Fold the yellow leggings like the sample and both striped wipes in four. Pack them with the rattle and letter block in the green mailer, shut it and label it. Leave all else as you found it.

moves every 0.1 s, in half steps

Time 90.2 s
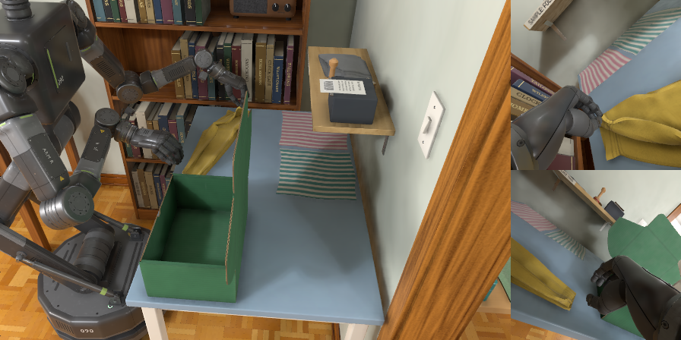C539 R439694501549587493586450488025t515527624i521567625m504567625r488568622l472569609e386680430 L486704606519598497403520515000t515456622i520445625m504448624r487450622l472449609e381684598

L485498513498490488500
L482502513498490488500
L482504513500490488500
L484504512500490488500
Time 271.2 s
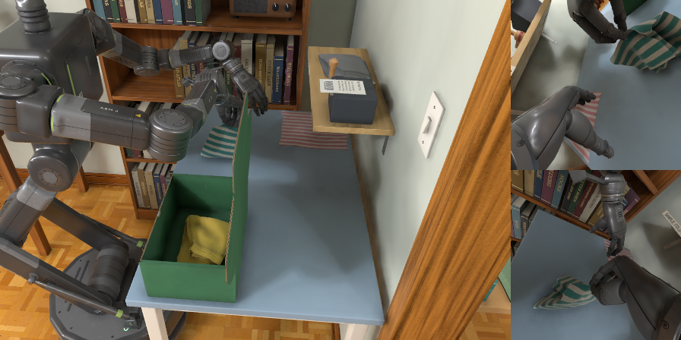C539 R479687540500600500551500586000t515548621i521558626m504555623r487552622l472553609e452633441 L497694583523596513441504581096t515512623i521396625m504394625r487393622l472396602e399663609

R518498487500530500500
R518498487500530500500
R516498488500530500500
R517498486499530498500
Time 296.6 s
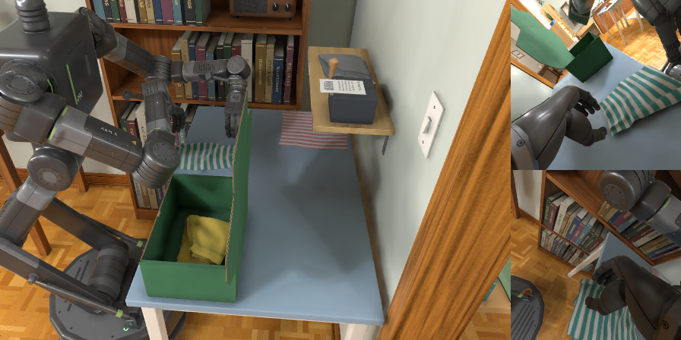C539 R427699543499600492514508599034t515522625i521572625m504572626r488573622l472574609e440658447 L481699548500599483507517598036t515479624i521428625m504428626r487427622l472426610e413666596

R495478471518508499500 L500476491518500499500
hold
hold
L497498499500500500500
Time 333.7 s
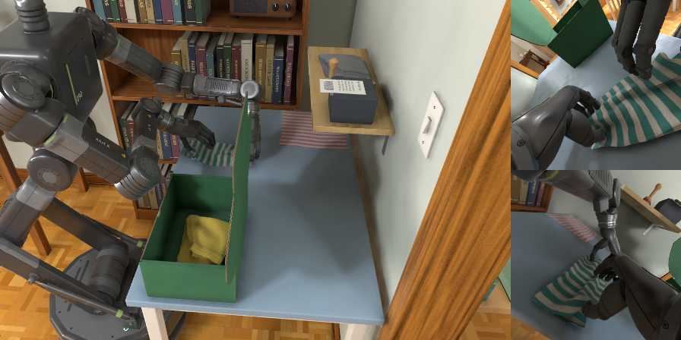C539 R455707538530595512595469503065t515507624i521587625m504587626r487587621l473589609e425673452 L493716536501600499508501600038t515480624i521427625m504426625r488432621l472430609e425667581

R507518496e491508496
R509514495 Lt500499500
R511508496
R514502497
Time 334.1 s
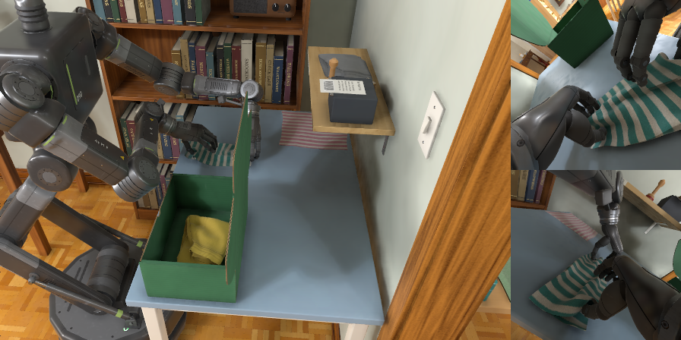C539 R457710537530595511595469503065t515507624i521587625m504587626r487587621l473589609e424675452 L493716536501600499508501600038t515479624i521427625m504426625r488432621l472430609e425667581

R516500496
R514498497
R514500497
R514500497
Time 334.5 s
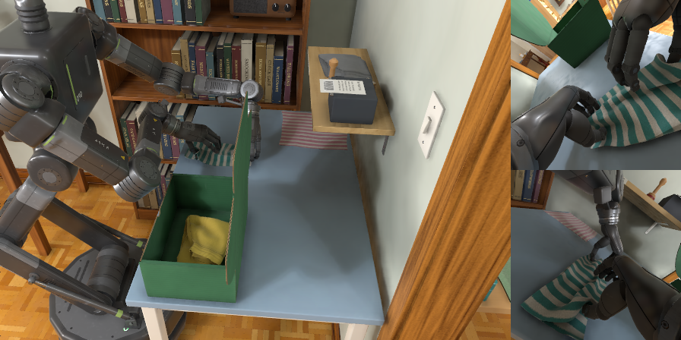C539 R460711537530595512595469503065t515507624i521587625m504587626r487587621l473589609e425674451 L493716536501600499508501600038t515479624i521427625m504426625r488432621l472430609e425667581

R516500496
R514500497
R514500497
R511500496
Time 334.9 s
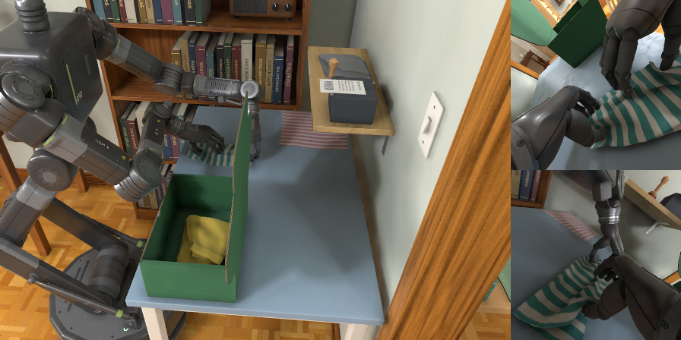C539 R463711537530595512595469503065t515507624i521587625m504587626r487587621l473589609e426674450 L493716536501600499508501600038t515479624i521427625m504426625r488432621l472430609e425667581

hold
hold
hold
hold
Re520482502
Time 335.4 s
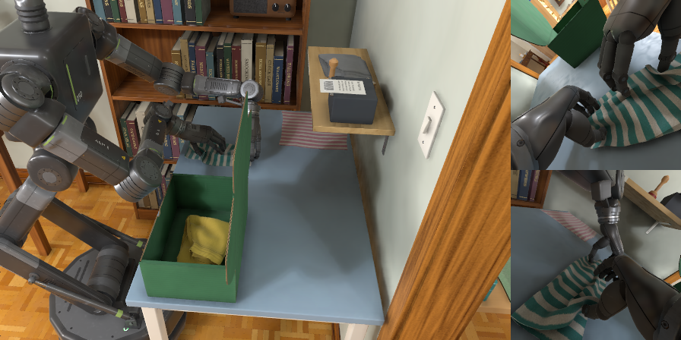C539 R463711536530595512595469503065t515507624i521587625m504587626r487587621l473589609e426673450 L493716536501600499508501600038t515479624i521427625m504426625r488432621l472430609e425667581

Re540464505
Re549450509
Re545448511
Re540448514
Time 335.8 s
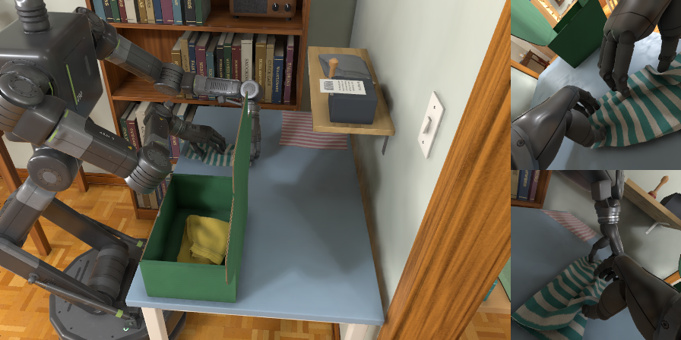C539 R464711536531595512595469503065t515507624i521587625m504587626r487587621l473589609e434665451 L493716536501600499508501600038t515479624i521427625m504426625r488432621l472430609e425667581

hold
hold
R499498498
hold
hold
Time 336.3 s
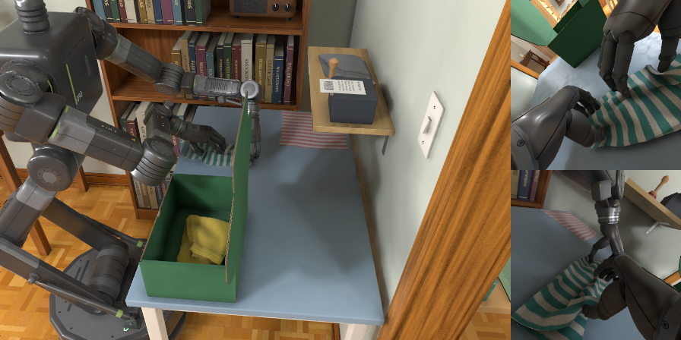C539 R464711536530595512595469503065t515507624i521587625m504587626r487587621l473589609e437661452 L493716536501600499508501600037t515479624i521427625m504426625r488432621l472430609e425667581

R502500499
R504502500
R504502500e491512500
R504502500e487518498
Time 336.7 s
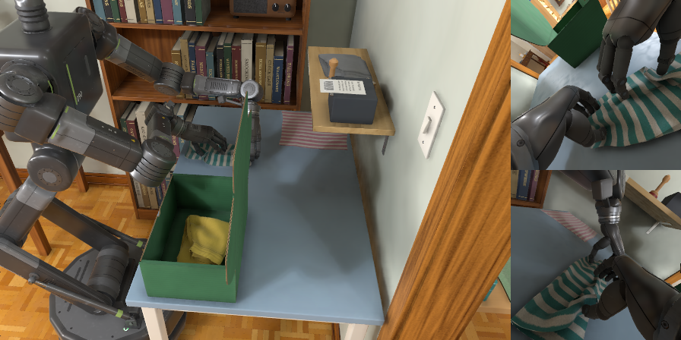C539 R464712537530595512595469503065t515507624i521587625m504587626r487587621l473589609e437662452 L493716536501600499508501600037t515479624i521427625m504426625r488432621l472430609e425667581

R503502498e486518496
R503502498e487514498
R502502499e487514498
R500502500e487516501
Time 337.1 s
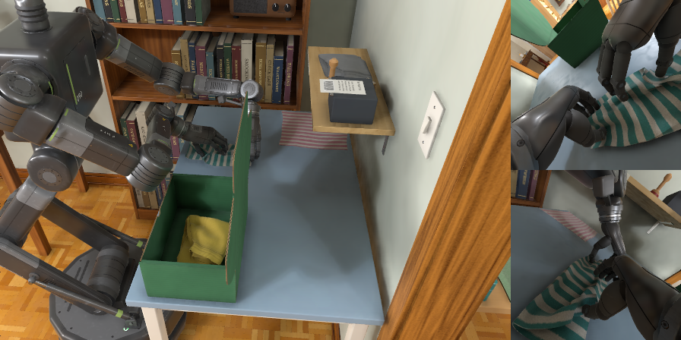C539 R465712537530595511595469503065t515507624i521587625m504587626r487587621l473589609e434665452 L493716536501600499508501600037t515479624i521427625m504426625r488432621l472430609e425667581

R496500500e487516501
R490500499e484518500
R486500499e484518500
R484500500t500499500e482518501
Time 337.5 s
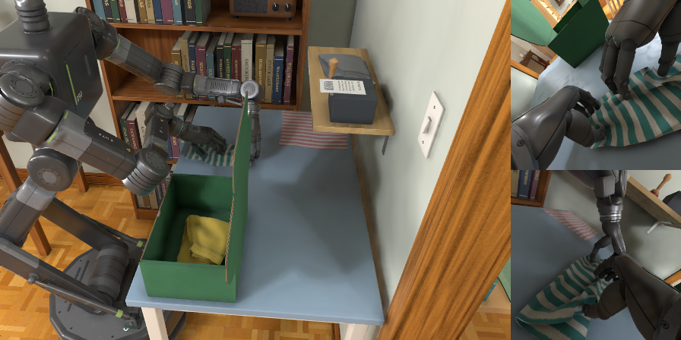C539 R464713537530595511595469503063t515509624i521587625m504587626r487587621l473589609e431668451 L493716536501600499508501600037t515479624i521427625m504426625r488432621l472430609e425667581

R484498500e482518501
R484498500t500497500e482518501
R484498500e482518501
R484500500e482516501
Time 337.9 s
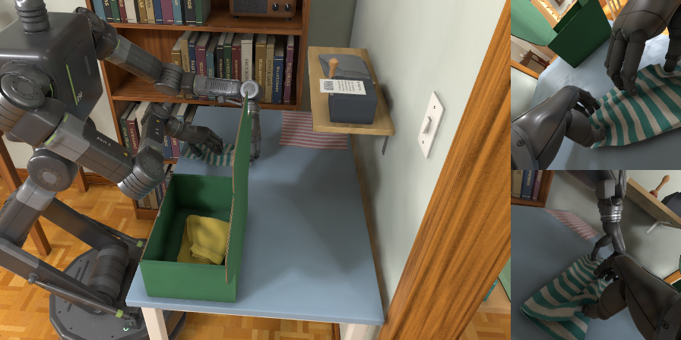C539 R461712537530595511595469503064t515508624i521587625m504587626r487587621l473589609e428672451 L493716536501600499508501600037t515479624i521427625m504426625r488432621l472430609e425667581

Re487510501
R495498499
Rt499497500
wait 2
R501496497
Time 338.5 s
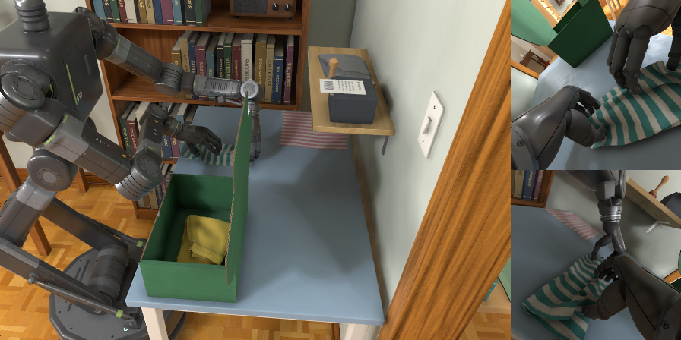C539 R460712537530595512595469503065t515507625i521587625m504587626r487587621l473589609e426673451 L493716536501600499508501600037t515479624i521427625m504426625r488432621l472430609e425667581

R502492499e493508500
R503490498e488510500
R503490498t500500499e487510501
R505492497t500501500e493504500
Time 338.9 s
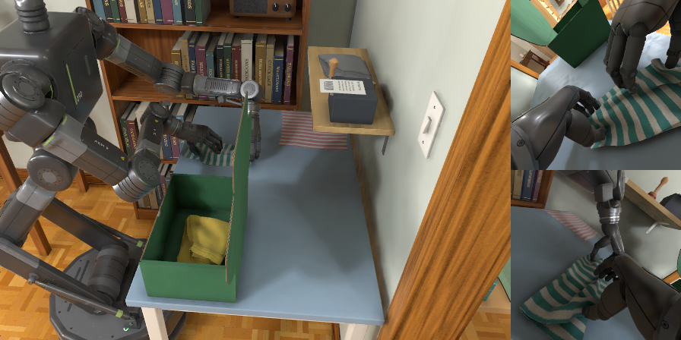C539 R461711537530595511595469503067t515505624i521587625m504587626r487587621l473589609e425674451 L493716536501600499508501600037t515479624i521427625m504426625r488432621l472430609e425667581

R508496498
R512500498t500501500
R512500498
R508502498
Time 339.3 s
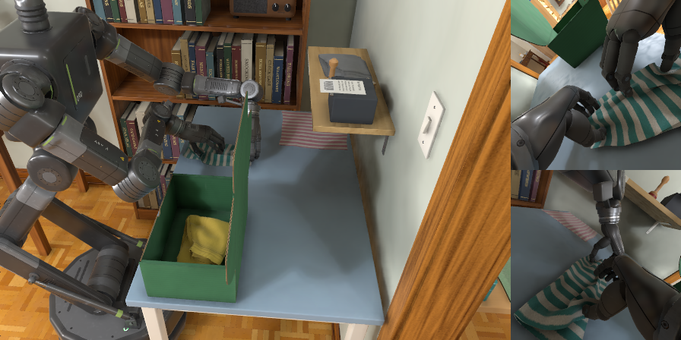C539 R463711537530595511595469503065t515506624i521587625m504587626r487587621l473589609e424674451 L493716536501600499508501600037t515479624i521427625m504426625r488432621l472430609e425667581

R503502498
R502504499
R499504498
R493502500
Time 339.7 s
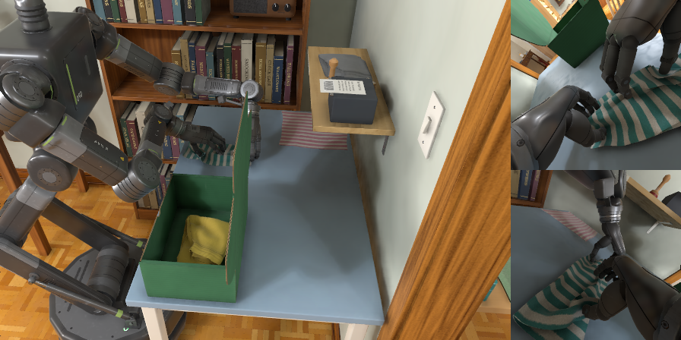C539 R463712537530595512595469503065t515507624i521587625m504587626r487587621l473589609e424674451 L493716536501600499508501600037t515479624i521427625m504426625r488432621l472430609e425667581

R488500500
R486498499
R486498499
R486498499
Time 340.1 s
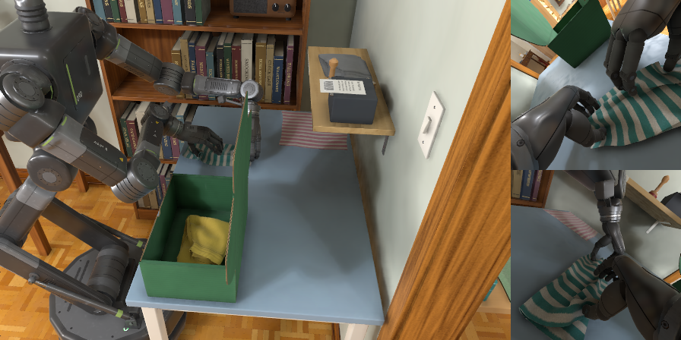C539 R461712537530595512595469503065t515507624i521587625m504587626r487587621l473589609e423675451 L493716536501600499508501600037t515479624i521427625m504426625r488432621l472430609e425667581

R486498499
R486498499
R486498499
R487498498
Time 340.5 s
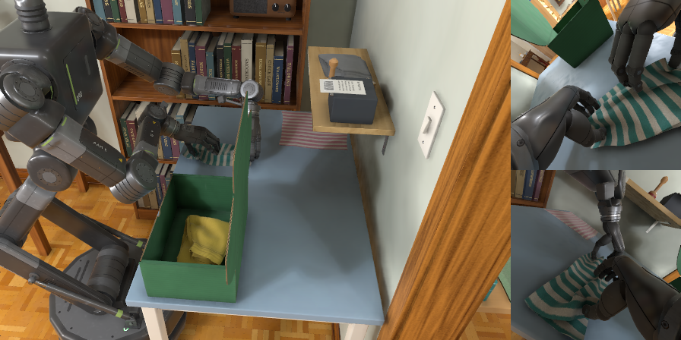C539 R458712537530595512595469503065t515507624i521587625m504587626r487587621l473589609e422676451 L493716536501600499508501600037t515479624i521427625m504426625r488432621l472430609e425667581

R487498498
R487498498
R488498500
R491498500
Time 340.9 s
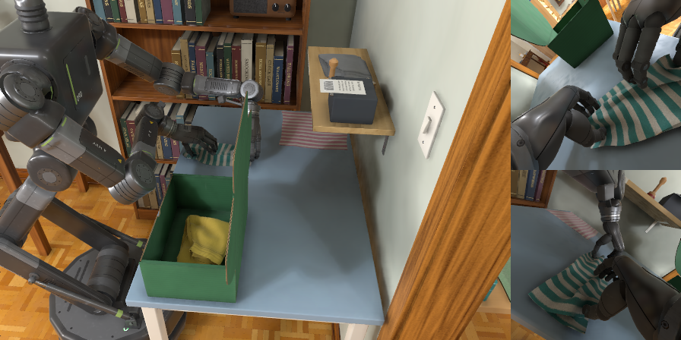C539 R456712537530595512595469503065t515507624i521587625m504587626r487587621l473589609e421677451 L493716536501600499508501600037t515479624i521427625m504426625r488432621l472430609e425667581

hold
hold
hold
R494500497
R489500497
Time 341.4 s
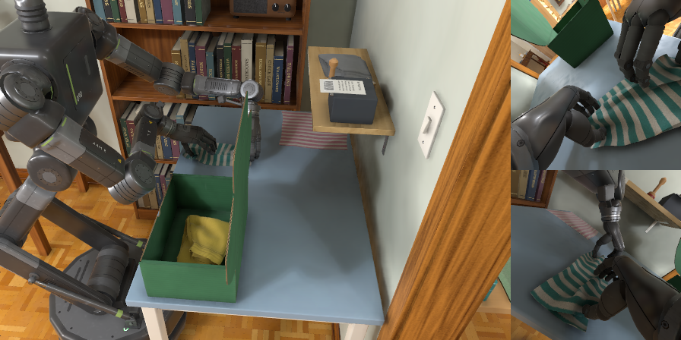C539 R455712537530595512595469503065t515507624i521587625m504587626r487587621l473589609e421677451 L493716536501600499508501600037t515479624i521427625m504426625r488432621l472430609e425667581

R485498497e501500502
R483498498
R483498498
R485498497e484512500
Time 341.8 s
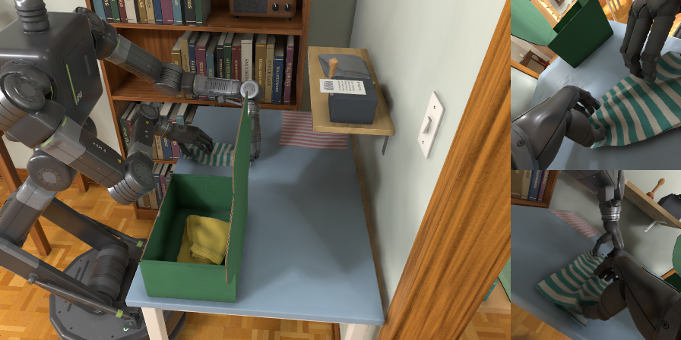C539 R453712537530595512595469503065t515507624i521587625m504587626r487587621l473589609e421677451 L493716536501600499508501600037t515479624i521427625m504426625r488432621l472430609e425667581

R485498497e478516501
R486498496e477516500
R485498497
R487498498
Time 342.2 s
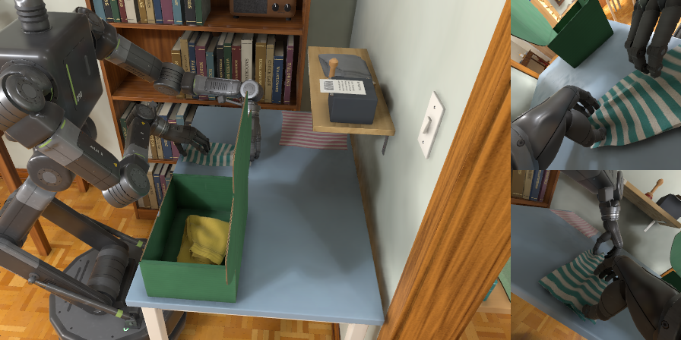C539 R449712537530595512595469503065t515507624i521587625m504587626r487587621l473589609e417680451 L493716536501600499508501600037t515479624i521427625m504426625r488432621l472430609e425667581

R490492499
R495486499
R496484498
R497482495500498500500
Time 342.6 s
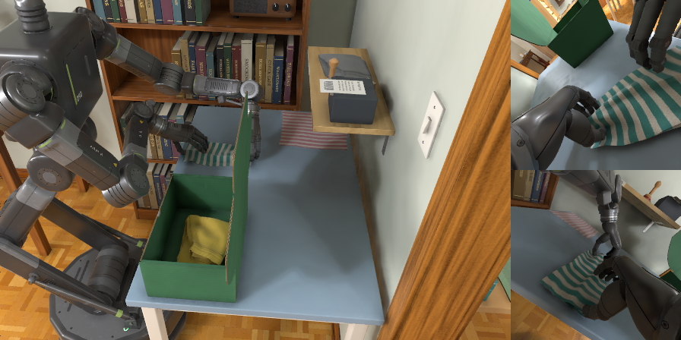C539 R448710537530595512595469503065t515507624i521587625m504587626r487587621l473589609e417680451 L493716536501600499508501600037t515479624i521427625m504426625r488432621l472430609e425667581

R500476488498492504500
R504472479494484506500
R504468475493480508500
R503468473493478508500
